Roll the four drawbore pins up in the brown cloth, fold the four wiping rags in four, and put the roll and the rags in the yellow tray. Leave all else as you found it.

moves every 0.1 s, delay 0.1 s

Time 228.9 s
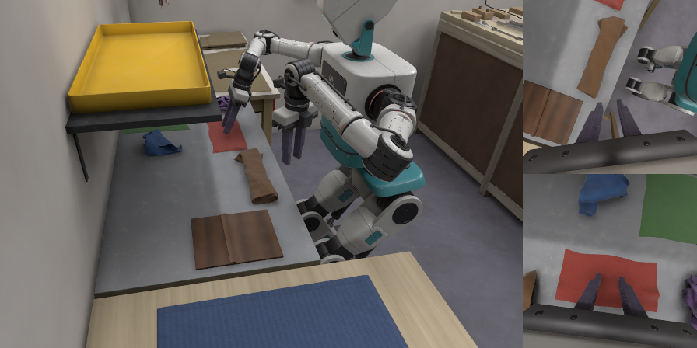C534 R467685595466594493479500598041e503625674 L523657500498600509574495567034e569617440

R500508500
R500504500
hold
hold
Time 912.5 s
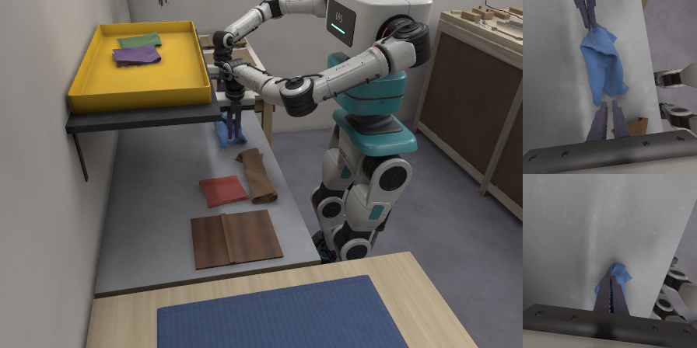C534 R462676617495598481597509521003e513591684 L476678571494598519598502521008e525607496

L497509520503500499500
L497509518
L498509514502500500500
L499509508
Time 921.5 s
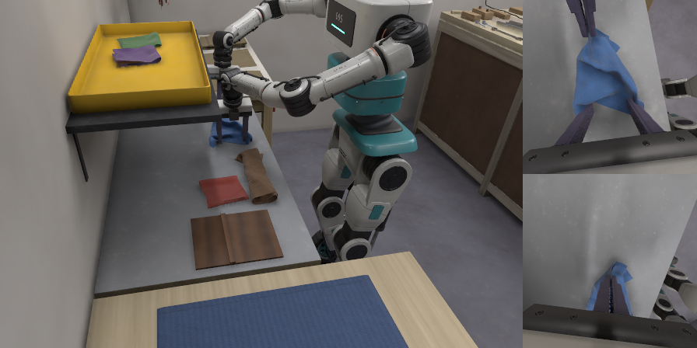C534 R462676617495598481597509521003e513591684 L474688581495597524598500521078e525612507

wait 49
L500500500500500500512
hold
hold
hold
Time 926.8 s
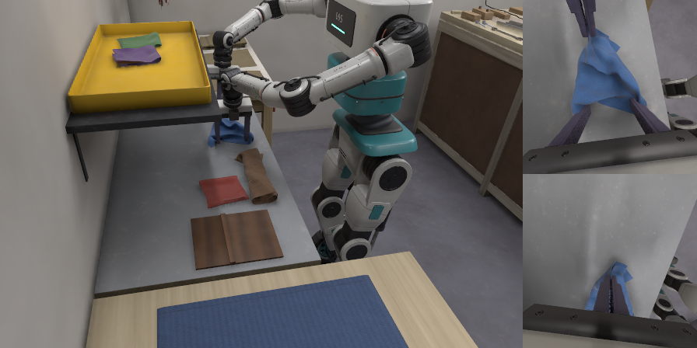C534 R462676617495598481597509521003e513591684 L474688581495597524598500521091e525612507

hold
hold
L499500500500500500513
hold
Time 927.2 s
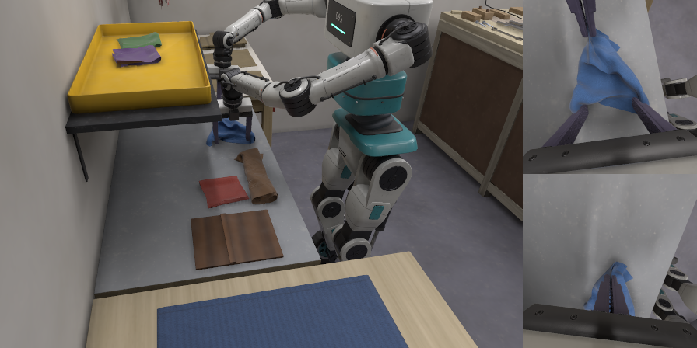C534 R462676617495598481597509521003e513591684 L474688581495597524598500521103e525612507

L500500500
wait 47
L500500500500500500512
hold
hold
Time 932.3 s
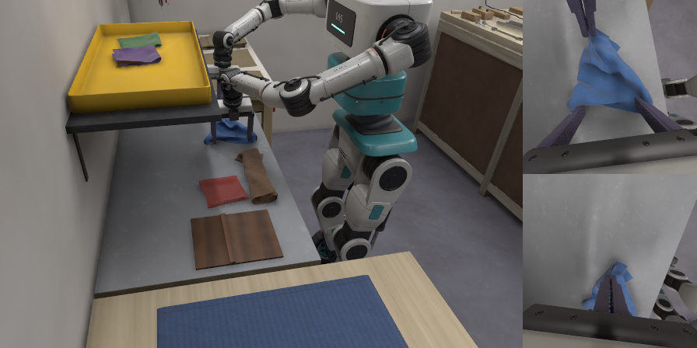C534 R462676617495598481597509521003e513591684 L474688581495597524598500521116e525612507

hold
hold
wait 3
L500499499500500500490
L501497499499501500490
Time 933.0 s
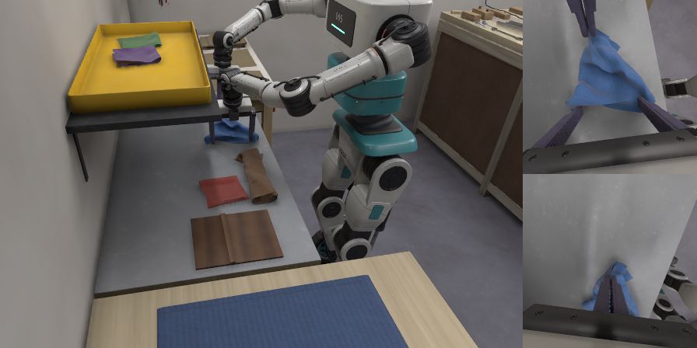C534 R462676617495598481597509521003e513591684 L474688581495597524598500521128e525612507

L501496499498501500490
L502496499498501500490e497494500
Re499496500 L502496499498501499490
L501497500498501499490
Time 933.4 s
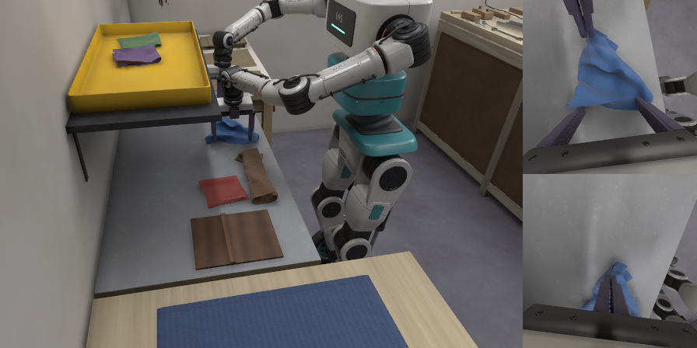C534 R462677617495598481597509521003e513591684 L475686580495597522598500520118e525611507

L502498501498501500477
L503499500498501500465
L503500501498502499500
L503500503498502499468
